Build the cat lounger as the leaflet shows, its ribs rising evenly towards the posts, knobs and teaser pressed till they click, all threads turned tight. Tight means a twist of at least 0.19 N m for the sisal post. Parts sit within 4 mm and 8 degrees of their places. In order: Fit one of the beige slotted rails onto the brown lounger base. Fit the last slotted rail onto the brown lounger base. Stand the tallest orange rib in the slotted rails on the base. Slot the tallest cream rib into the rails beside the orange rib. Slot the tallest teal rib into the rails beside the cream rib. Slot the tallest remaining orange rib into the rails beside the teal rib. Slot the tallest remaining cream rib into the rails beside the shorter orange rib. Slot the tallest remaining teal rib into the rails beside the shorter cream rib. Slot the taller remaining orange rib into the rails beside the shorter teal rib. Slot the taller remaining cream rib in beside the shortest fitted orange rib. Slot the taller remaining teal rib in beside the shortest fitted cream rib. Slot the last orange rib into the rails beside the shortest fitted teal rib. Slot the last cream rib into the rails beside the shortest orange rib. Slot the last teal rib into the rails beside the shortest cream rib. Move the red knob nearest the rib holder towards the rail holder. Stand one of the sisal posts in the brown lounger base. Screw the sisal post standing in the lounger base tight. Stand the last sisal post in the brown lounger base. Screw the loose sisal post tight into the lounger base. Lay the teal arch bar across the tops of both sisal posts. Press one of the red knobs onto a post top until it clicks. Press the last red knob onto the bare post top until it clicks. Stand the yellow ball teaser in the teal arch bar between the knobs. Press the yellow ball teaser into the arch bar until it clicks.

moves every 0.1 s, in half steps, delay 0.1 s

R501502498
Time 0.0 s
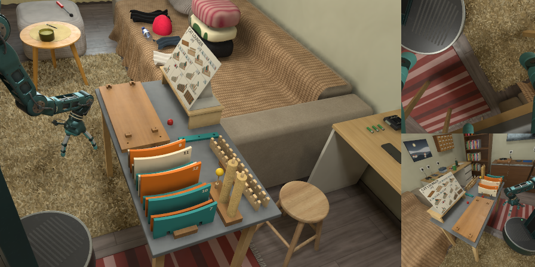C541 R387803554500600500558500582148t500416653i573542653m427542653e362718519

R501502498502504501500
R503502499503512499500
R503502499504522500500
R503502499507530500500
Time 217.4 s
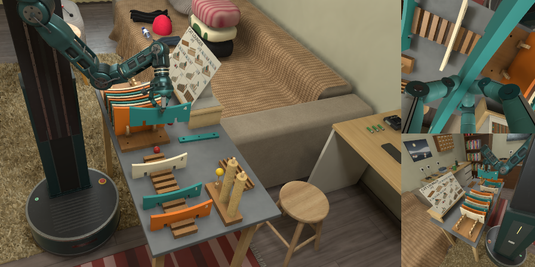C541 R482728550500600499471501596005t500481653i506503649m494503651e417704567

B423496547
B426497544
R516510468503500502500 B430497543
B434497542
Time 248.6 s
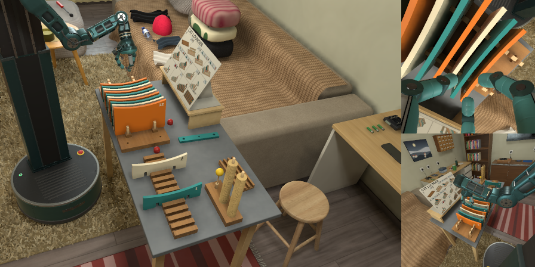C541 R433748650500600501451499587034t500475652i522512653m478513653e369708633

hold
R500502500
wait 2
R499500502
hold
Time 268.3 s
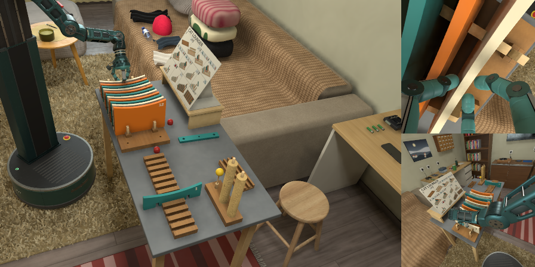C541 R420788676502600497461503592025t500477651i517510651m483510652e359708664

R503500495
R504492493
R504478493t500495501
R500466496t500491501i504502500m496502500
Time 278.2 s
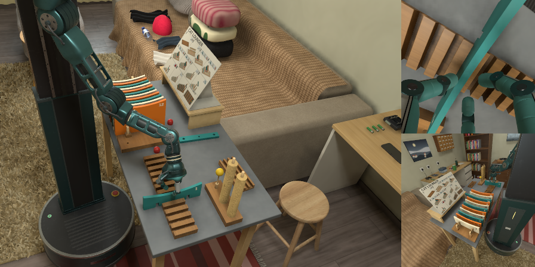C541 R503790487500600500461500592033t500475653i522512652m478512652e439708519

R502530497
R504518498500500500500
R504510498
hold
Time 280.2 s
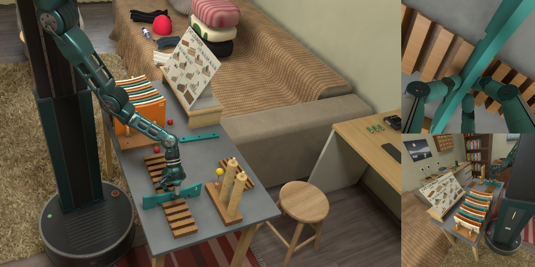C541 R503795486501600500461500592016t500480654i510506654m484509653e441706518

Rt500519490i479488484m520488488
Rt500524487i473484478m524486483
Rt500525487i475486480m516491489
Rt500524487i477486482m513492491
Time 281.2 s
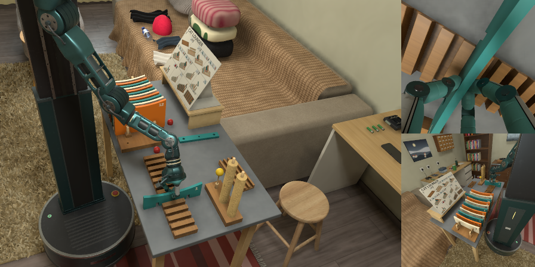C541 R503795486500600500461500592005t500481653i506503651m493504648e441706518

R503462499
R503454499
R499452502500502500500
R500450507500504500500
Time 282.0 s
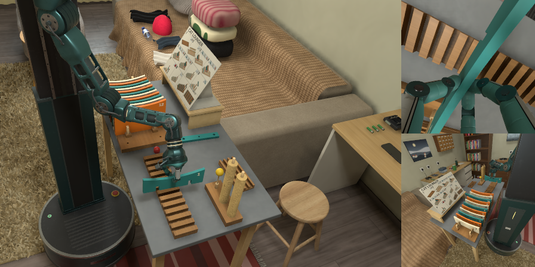C541 R503771490501600499469501595005t500481653i506503651m494504648e433711522

R497398533500526500500
R497400533500530500500
R498408531500530500500
R500420528499528502500
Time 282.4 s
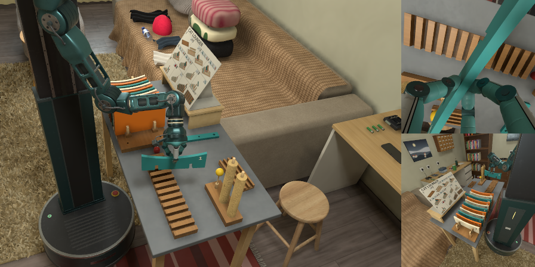C541 R502750497502600498487502599005t500481653i506503651m494504648e435711525

R501442519501520503500
R503462511501514503500
R502482504
R503494499500502500500
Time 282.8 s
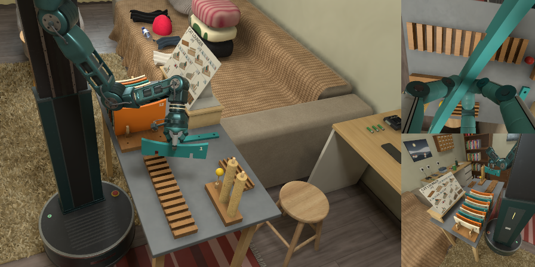C541 R501738501501600498500502600005t500481653i506503651m494504648e440708526

R501502498
hold
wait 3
R501500498
hold
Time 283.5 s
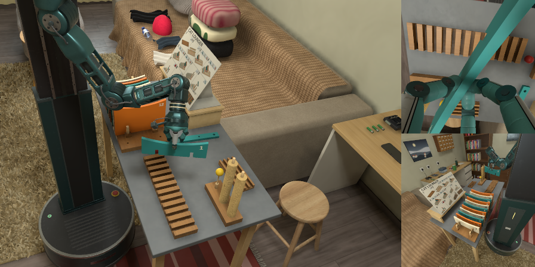C541 R501738502501600498500502600005t500481653i506503651m494504648e441708526

hold
hold
B500500506
B500500520
B500500538
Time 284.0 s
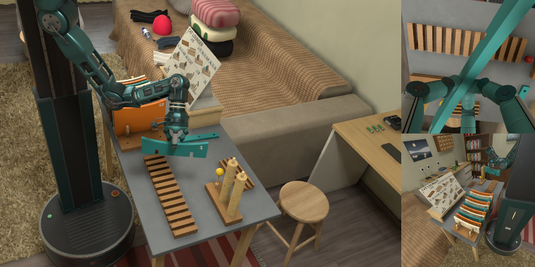C541 R502738502501600498500502600005t500481653i506503651m494504648e441708527

B500500550
B501500551
R502504501 B502500539
B501500519
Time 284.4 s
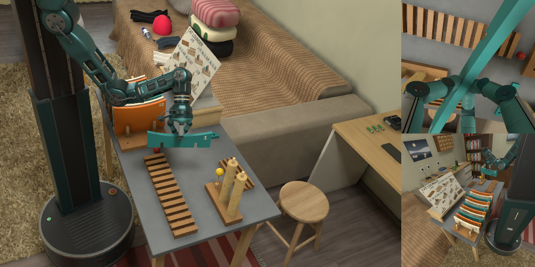C541 R506738516502600498488502599005t500481653i506503651m494504648e443708533

R500502493 B497500504
B489500498
B481500498
B472500499
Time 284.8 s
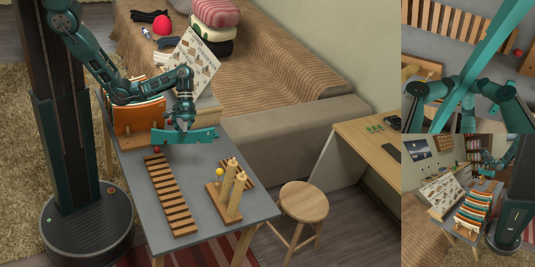C541 R508739521501600498485502599005t500481653i506503651m494504648e442708537

B465500499
B458500499
B450500497
B444500498
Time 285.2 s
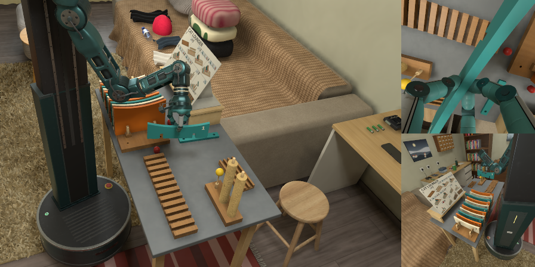C541 R502740532500600498484502599005t500481653i506503651m494504648e429711546

B439500500
B436500500
B431500502
B428500502
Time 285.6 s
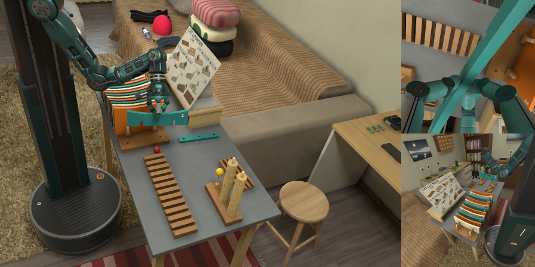C541 R478736547503600499486501599005t500481653i506503651m494504648e416709566

B427500500
B424500499
B424500500
B425500500
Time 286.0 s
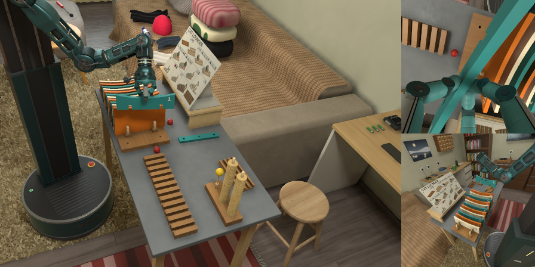C541 R464737576502600498485503599005t500481653i506503651m494504648e402706592

B427500500
B429500500
B431500500
B435500500
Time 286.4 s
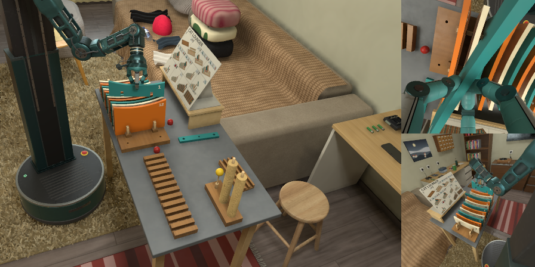C541 R448739600500600497485503599005t500481653i506503651m494504648e378709613

B440500500
B445500501
B450500500
B457500500
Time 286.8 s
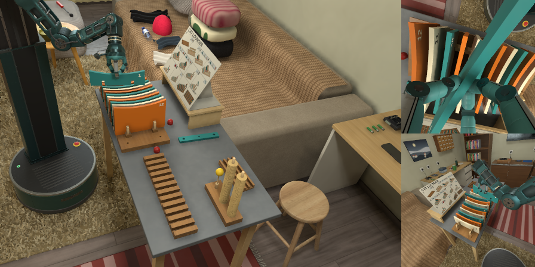C541 R425737616503600499485501599005t500481653i506503651m494504648e364708633

B464500500
B472500500
B479500500
B487500500
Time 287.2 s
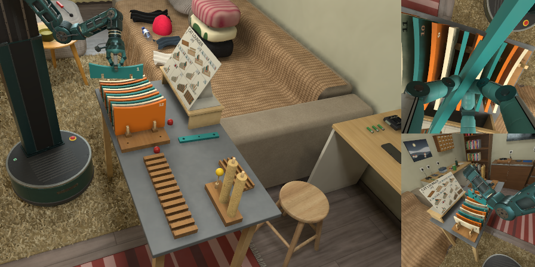C541 R421738632501600497485503599005t500481653i506503651m494504648e355708646

B495500502
B500500510
B501500525
B500500543
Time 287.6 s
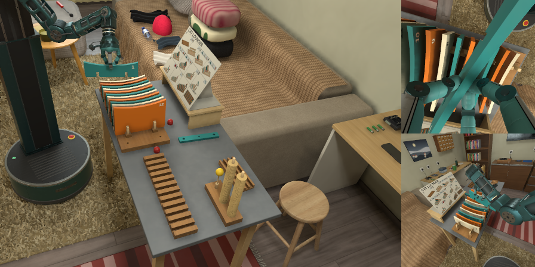C541 R416737633502600498484502599005t500481653i506503651m494504648e353708649

R500500504 B500500557
R492498502 B500500567
B500500572
B500500573
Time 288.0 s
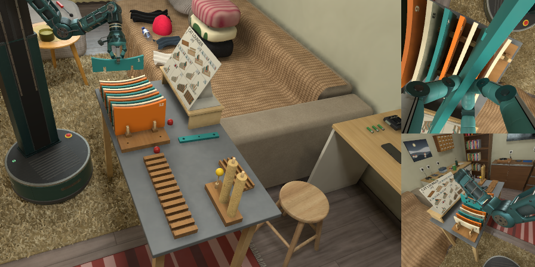C541 R420738652502600498470502595005t500481653i506503651m494504648e355708657

B500500569
B500500561
B500500548
B500500533
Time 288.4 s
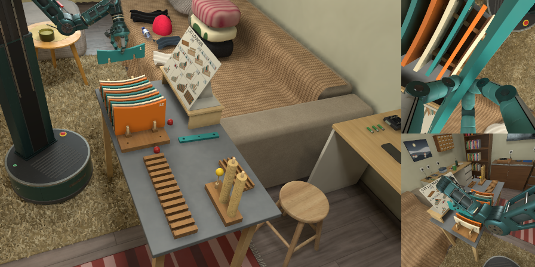C541 R420738677502600499452502588005t500481653i506503651m494504648e354708669

B500500516
R499500495
hold
hold
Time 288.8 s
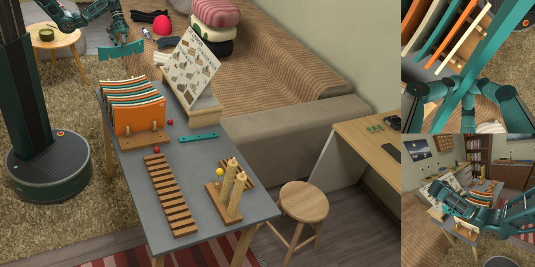C541 R418738684502600499446502584005t500481653i506503651m494504648e354708673

hold
hold
R497514501500502500500
R498532499500504500500
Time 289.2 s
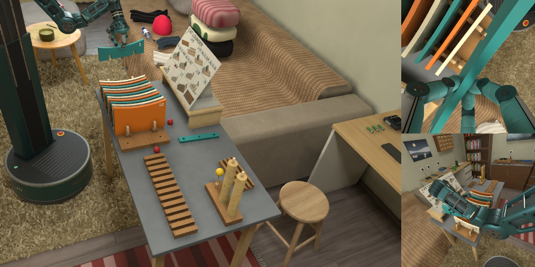C541 R419738684502600499446502584005t500481653i506503651m494504648e354708672

R498556499500508500500
R498574499500512500500
R497590498500514500500
R496598500500516500500
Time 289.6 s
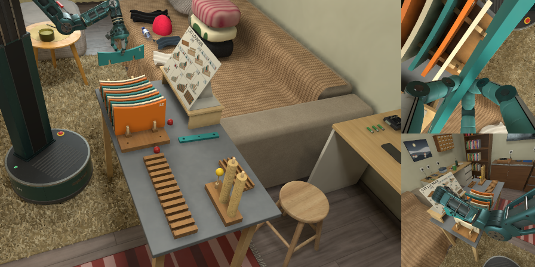C541 R418748684502600499451502587005t500481653i506503651m494504648e352709671

R496598500500514500500
R497586501500510500500
R498566499
R500544500
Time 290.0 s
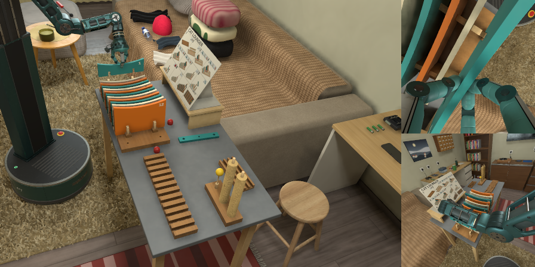C541 R417768683501600498460502591005t500481653i506503651m494504648e351710671

R500522500
R500508500
hold
hold
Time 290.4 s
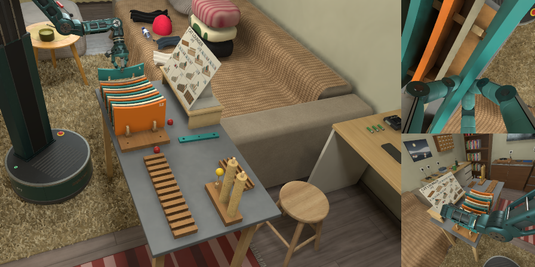C541 R417773683501600499460502592005t500481653i506503651m494504648e351710671

hold
hold
R499500502
hold
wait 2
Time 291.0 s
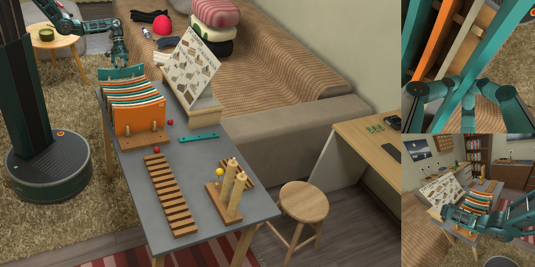C541 R417773684501600499460502592005t500481653i506503651m494504648e351710671

R499508497497502498500
R499514497
R500518500496500500500
R500522500
R500530500
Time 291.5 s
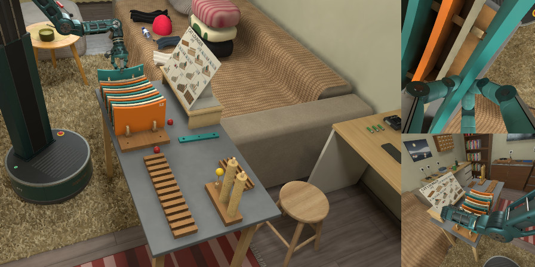C541 R417775683502600496461504592005t500481653i506503651m494504648e351710672

R500536500
R502534501
R500530500
R500532500
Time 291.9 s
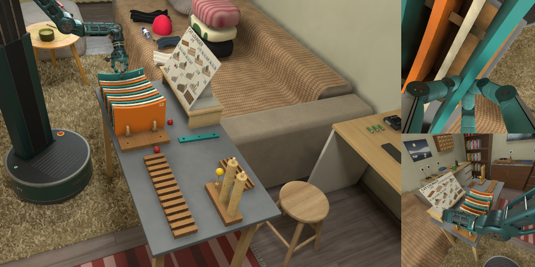C541 R417782683502600496460504592005t500481653i506503651m494504648e352708673

R500538500
R500534500
R502524501
R502512501
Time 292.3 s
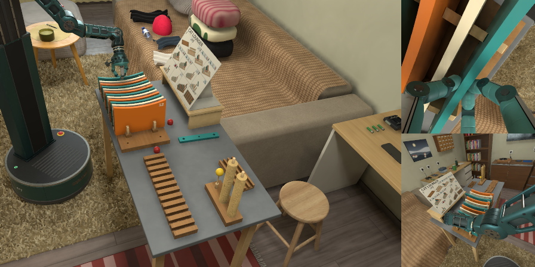C541 R417788683502600496461504592005t500481653i506503651m494504648e355707674

hold
hold
R500504500m515491489
Rt500518491i485491488m509495494
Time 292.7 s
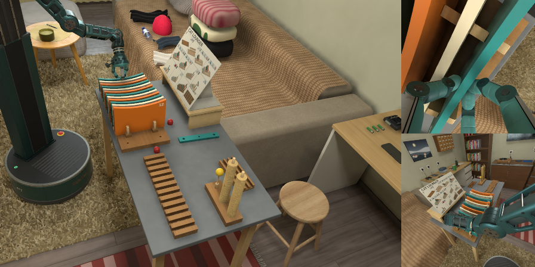C541 R417790683502600496460504592005t500481653i506503651m494504648e356706674

Rt500507497i500500497m498501501
Rt500500499i511506501m489506504
Rt500499500i513507502m488507505
Rt500499499i513507502m488507504
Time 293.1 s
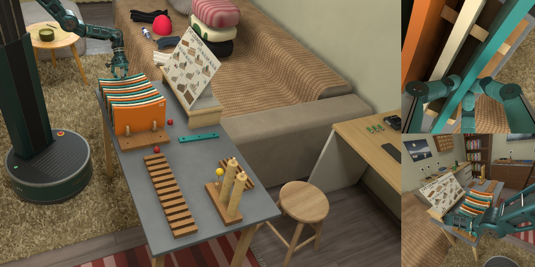C541 R417790683502600496461505592014t500480653i511506651m488507650e356706674

Ri506504501m495503502
Ri501501500m499501500
Rm501499500
R502498497
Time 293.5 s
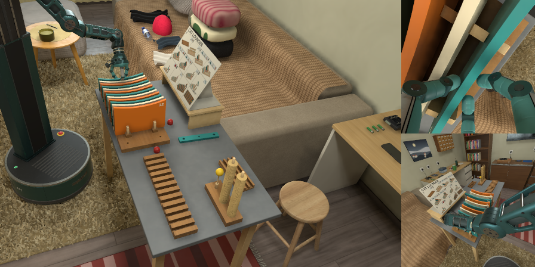C541 R417790683502600496460505592027t500479652i519511652m481511653e356706674

R503492495i499499500
R503476495
R501462498t500496500i503501500m497502500
R497458501501502498500t500493500i506503500m494504500
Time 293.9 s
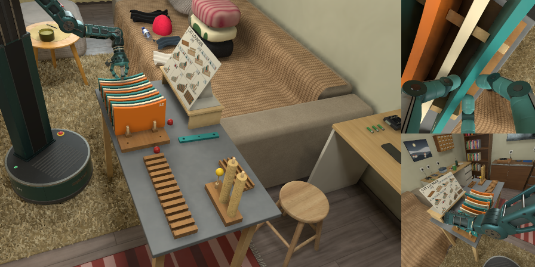C541 R417786682502600496461505592025t500479652i518511652m482511653e354707673

R492460502
R481454505503504495500
R465442508508508491500
R446430510512512484500
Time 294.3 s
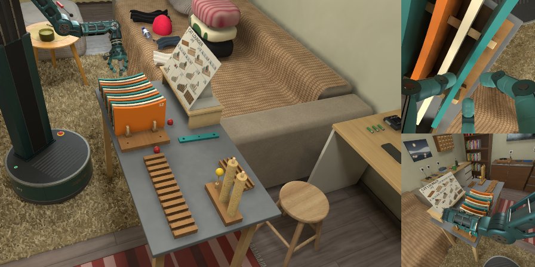C541 R415776683505600498463504593038t500472652i524514652m476514653e349711671

R434424510514516480500
R432430509516516481500
R439442508515516483500
R455460506511512485500
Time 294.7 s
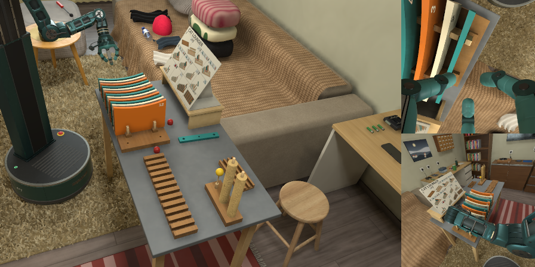C541 R402760685518598507473499596039t500472652i524514652m476514653e334717665

R472474504508508491500
R488488505
hold
hold
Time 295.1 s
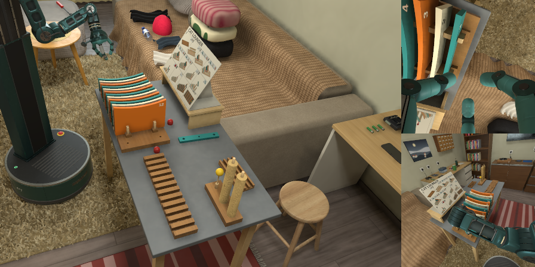C541 R397755686525596510478496597039t500472652i524514652m476514653e327719662

hold
hold
B501500496
B504500488
B507500477
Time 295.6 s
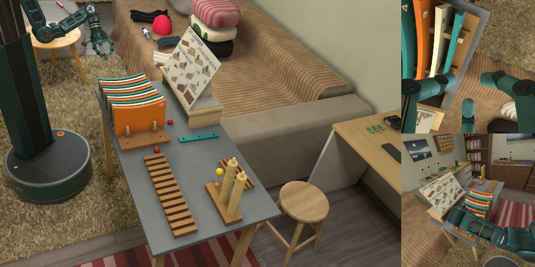C541 R397755686524596510478496597039t500472652i524514652m476514653e327719662

R502504497 B509500467
B512500457
R500502496500502500500 B515499449
B517499442
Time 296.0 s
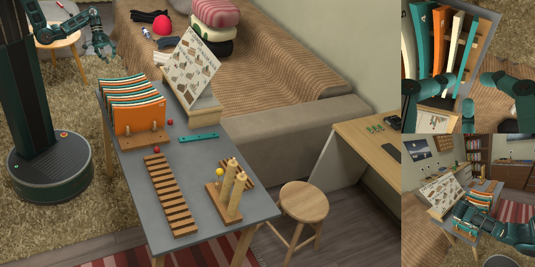C541 R402755675525596508486496599039t500472652i524514652m476514653e330719657

R501502498 B518499436
B520499430
B522498423
B524498419
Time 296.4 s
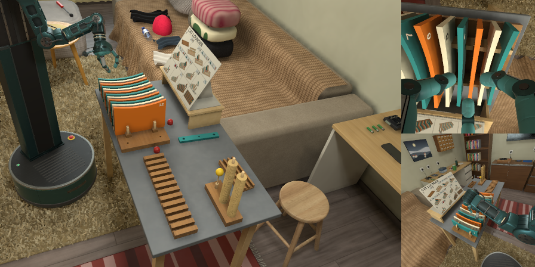C541 R409755652526596503505496600039t500472652i524514652m476514653e335719647

B524498417
B525498417
B525498415
R498502499 B525498415
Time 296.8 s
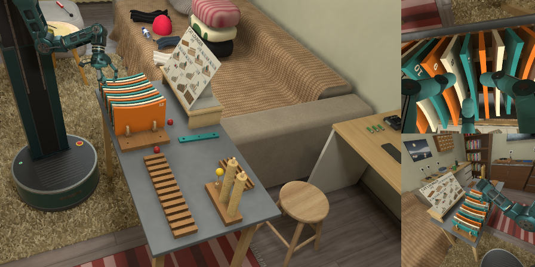C541 R412755620526596497529496596039t500472652i524514652m476514653e338719633

B524498416
B523498419
B522498423
B521498427
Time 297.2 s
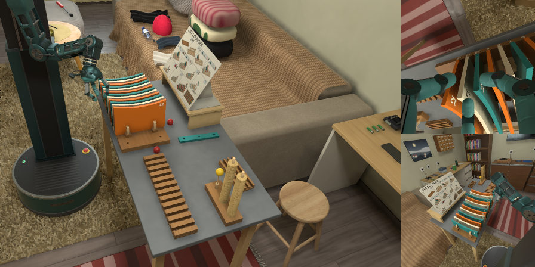C541 R406755588525596491551496586039t500472652i524514652m476514653e338719618

B520498433
B518499440
B515499448
R501502503 B513499455
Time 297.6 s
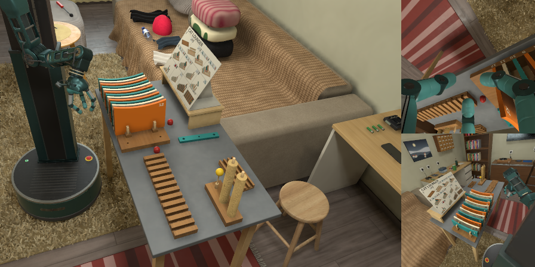C541 R396755563522596486567496574039t500472652i524514652m476514653e336719606

B510499464
B508499473
B505499483
R503502502 B503499492
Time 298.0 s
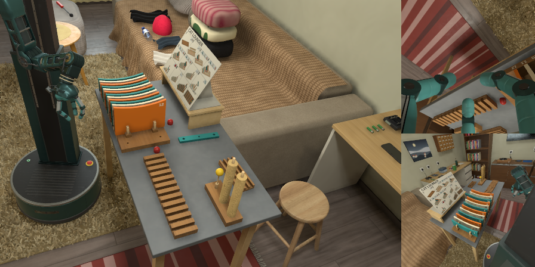C541 R389755550521596484574496567039t500472652i524514652m476514653e333719600

B503499502
R501502503 B508500510
B515500519
R499504497500498500500 B523500528
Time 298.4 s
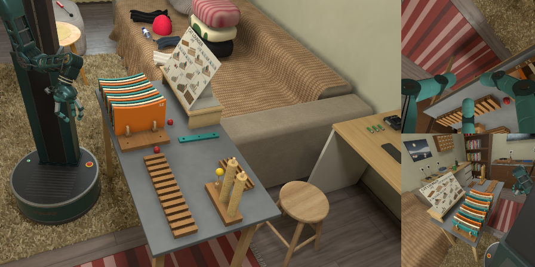C541 R389755549521596483575496566039t500472652i524514652m476514653e333719597

R501504494 B530501538
B537501548
B543502554
B548502560
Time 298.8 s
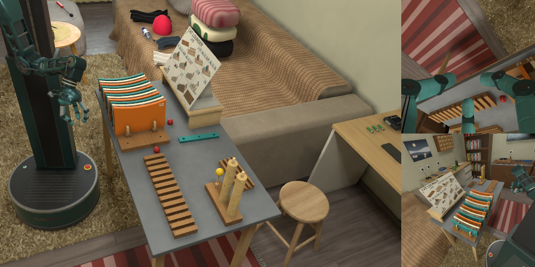C541 R396755544522596485568496573039t500472652i524514652m476514653e336719588

B553503567
R503504499 B558504573
R503504499 B563505578
B567505581
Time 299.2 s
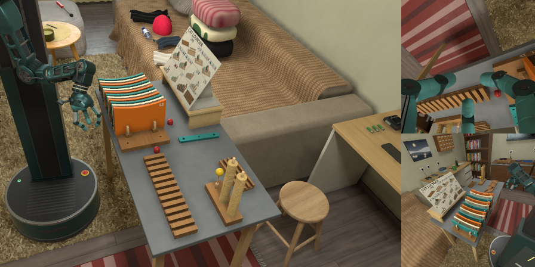C541 R411755538524596489554496584039t500472652i524514652m476514653e345719570

B569506583
B572507586
B574507588
B575507586
